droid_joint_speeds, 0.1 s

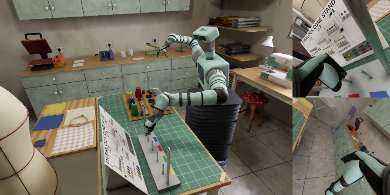R joints 135 116 -103 128 -129 103 -150, 399 -398 1142, 0 -1 -100, 91 -42 0, 81, tips 13 -10 103, 18 89 104, 3 90 105. L joints 45 94 -40 86 86 -74 79, 515 587 979, 0 1 -100, -72 -69 -1, 0, tips 18 -37 67, 15 -39 104, 5 -36 63. Torso joints 229. Base. Camera 488 1316 1607, 5 -88 -48, -100 -3 -4

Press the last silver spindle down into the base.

[0.00, 0.01, 0.01, 0.01, 0.00, 0.01, 0.00, 0.00, 0.000, 0.000, 0.000, 0.000, 0.000, 0.000, 0.000, 0.000, 0.000, 0.15, -0.18, -0.03, 0.17, -0.11, -0.30, 0.37, 1.00, 0.000, 0.000, 0.000, 0.000, 0.000, 0.000, 0.000, 0.000, 0.000, 0.000, 0.000, 0.000, 0.00]
